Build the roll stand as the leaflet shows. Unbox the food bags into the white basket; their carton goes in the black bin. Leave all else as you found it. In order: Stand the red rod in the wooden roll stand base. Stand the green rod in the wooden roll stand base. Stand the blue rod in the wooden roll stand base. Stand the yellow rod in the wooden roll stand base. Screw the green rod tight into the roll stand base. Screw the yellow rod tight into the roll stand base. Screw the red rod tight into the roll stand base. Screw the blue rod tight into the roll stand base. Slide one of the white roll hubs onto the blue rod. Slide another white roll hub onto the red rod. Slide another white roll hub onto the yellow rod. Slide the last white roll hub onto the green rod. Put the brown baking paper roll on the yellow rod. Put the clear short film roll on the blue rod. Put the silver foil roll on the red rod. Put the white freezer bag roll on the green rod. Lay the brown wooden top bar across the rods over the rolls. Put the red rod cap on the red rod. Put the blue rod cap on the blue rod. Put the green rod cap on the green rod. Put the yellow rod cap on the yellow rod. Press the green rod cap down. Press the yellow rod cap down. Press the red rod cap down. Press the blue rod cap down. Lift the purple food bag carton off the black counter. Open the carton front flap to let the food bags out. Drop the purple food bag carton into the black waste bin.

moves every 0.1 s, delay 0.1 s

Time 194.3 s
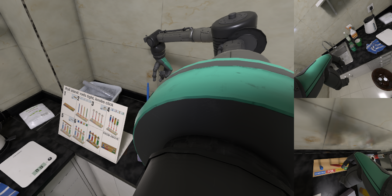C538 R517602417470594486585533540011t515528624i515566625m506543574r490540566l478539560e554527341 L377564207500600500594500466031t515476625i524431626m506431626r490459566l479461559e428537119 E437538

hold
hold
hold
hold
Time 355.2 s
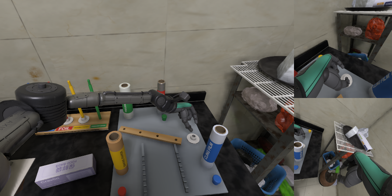C537 R599557287499600501547500588011t514528624i515565625m507544574r490541566l478539560e618525186 L547619355545582465438500421024t515480625i515426626m506457574r490460566l479461559e437555316 E519532

L500511500
L500507500
hold
hold
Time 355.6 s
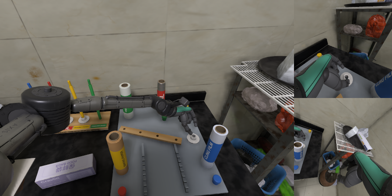C537 R599557287499600501547500588011t514528624i515565625m507544574r490541566l478539560e618525186 L547622355545582465439500421024t515480625i515426626m506457574r490460566l479461559e438556316 E519532

hold
L503514497
L506527495
L505530495
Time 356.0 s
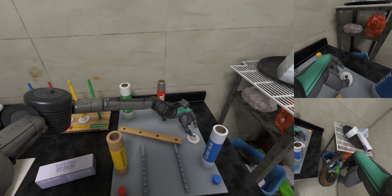C537 R599557287499600501547500588011t514528624i515565625m507544574r490541566l478539560e618525186 L549629353545582465438500421024t515480625i515426626m506457574r490460566l479461559e440559315 E519532

L503519499
L501510500
hold
hold
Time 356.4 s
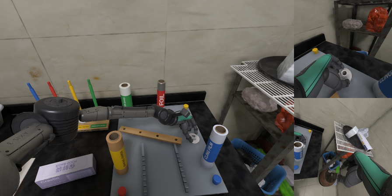C537 R599557287499600501547500588011t514528624i515565625m507544574r490541566l478539560e618525186 L549633353545582465439500421024t515480625i515426626m506457574r490460566l479461559e442563314 E519532

hold
L499501500t500493500i500507500
L499502500t500487500i500512500
Lt500495499i500504499
Lt501491498i501508498m500500498r500500497l500500498
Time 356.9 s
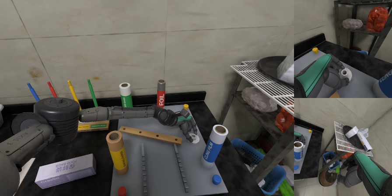C537 R599557287499600501547500588011t514528624i515565625m507544574r490541566l478539560e618525186 L549633353545582465439500421012t515472625i515434626m506457574r490460566l479461559e442563314 E519532

Li501507498m500500497
Lt500495499i500505499m500500497r500500497l501500497
Lt500497499i500503499m500500497r500500497
Lm500500497l500499498
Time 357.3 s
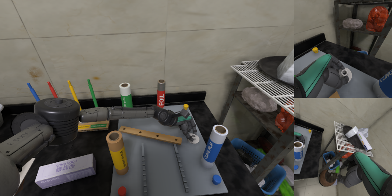C537 R599557287499600501547500588011t514528624i515565625m507544574r490541566l478539560e618525186 L549634353545582465439500421011t515471624i515435625m507457570r490460562l479461556e442563314 E519532

Lr500499498
hold
hold
L500490500
L498479500e493483505
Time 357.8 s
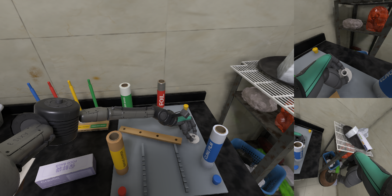C537 R599557287499600501547500588011t514528624i515565625m507544574r490541566l478539560e618525186 L549633353545582465439500421011t515471624i515435625m507457568r490459561l479460555e442563314 E519532

L488468503500495500500
L476464506500489500500
L464466508500484500500
L459470508499481500500
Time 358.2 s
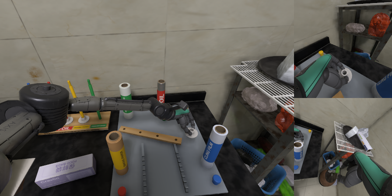C537 R599557287499600501547500588011t514528624i515565625m507544574r490541566l478539560e618525186 L540619356550582472449501414011t515471624i515435625m507457568r490459561l479460555e432549316 E519532

L458473509499479499500t500495499i501505499m500499499r499499499l500500499
L458474510499479499500t500494499m500499498r499499498
L457475510499480500500t500493499i501506499m500500497l500499498
L458475510500480500500t501492498i501507498m500500497r500499498
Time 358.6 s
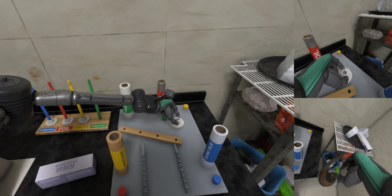C537 R599557287499600501547500588011t514528624i515565625m507544574r490541566l478539560e618525186 L525610360556581484473500404011t515471624i516435625m507456567r490458559l478459554e414547311 E519532

L458476510500480500500m500500497r500499498l500499498
L458476510499480500500i501508498m500499498r500499498
L458475510499480500500r500499498
L458475510500479500500
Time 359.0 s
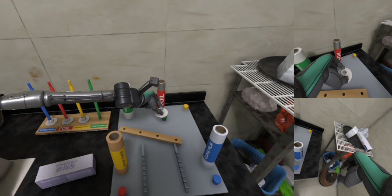C537 R599557287499600501547500588011t514528624i515565625m507544574r490541566l478539560e618525186 L506598366558581503504500400011t515470624i516435625m507455563r490457557l478458552e402545304 E519532

L458475510500479501500e483489487
L458475510499480501500
L459476510499480500500
L459476511499480500500
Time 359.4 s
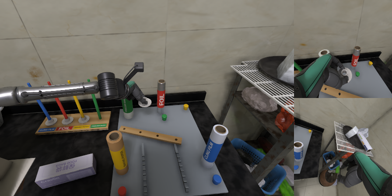C537 R599557287499600501547500588011t514528624i515565625m507544574r490541566l478539560e618525186 L489588371555581519533500406011t515470624i516435625m507455563r490457556l478458552e395541298 E519532

L459476511499480500500
L459476510500480501500
L459477510500479501500
L460478510500479500500
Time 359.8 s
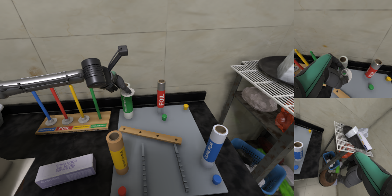C537 R599556287499600501547500588011t514528624i515565625m507544574r490541566l478539560e618525186 L472578376547581534559500419011t515470624i516435625m507455563r490457556l478458552e391539294 E519532

L459478511500480500500
L460479511499480500500e496492496
L460479511499480501500
L460480511500480501500t500495499i500505499
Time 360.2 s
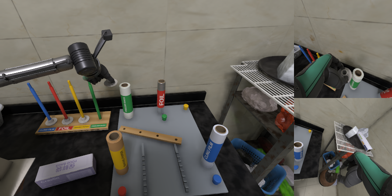C537 R599556287499600501547500588011t514528624i515565625m507544574r490541566l478539560e618525186 L454569381536581546579499439011t515470624i516435625m507455563r490457556l478458552e389536292 E519532

L460483511500480501500t500494499i500506499m500500501r500500501
L461486511500480500500t500495499i500505499
L468494509500483500500t500496499m500501502r500501502l501501501
L476503506500487500500t500497499i501504499m500501502l501501502
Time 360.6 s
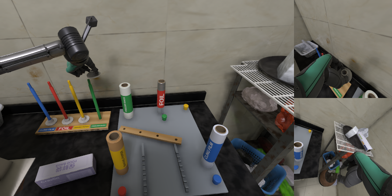C537 R599556287499600501547500588011t514528624i515565625m507544574r490541566l478539560e618525186 L440564386524581553592499460011t515470624i515435625m507455564r490457557l478458552e389536293 E519532

L487511503500493501500m500501502r500501502
L495513501m500500502l500501502
L500511500
L500508500
